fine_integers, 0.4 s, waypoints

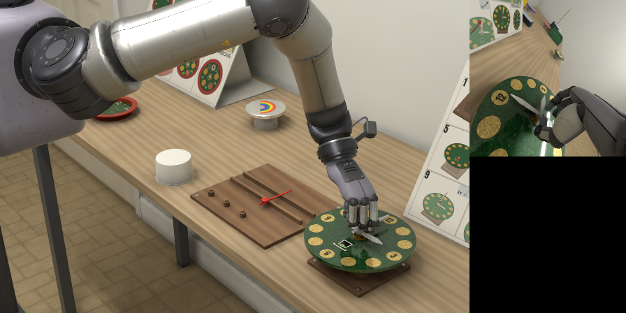R 425 -360 76, -1 -4 -100, -28 -96 4, 7, tips 14 25 91, 15 53 92, 5 36 62, -8 34 55. Base. Camera -325 -1058 747, 52 72 -47, 80 -60 -4
42450,-35966,7602,30679,-4413,-88,677,1445,2542,9070,1485,5325,9195,503,3633,6201,-802,3418,5519,0,0,0

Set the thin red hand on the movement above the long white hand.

42450,-35966,9002,30668,-4414,-95,494,1447,2611,9116,1458,5233,9215,567,3637,6126,-799,3415,5532,4,14,0
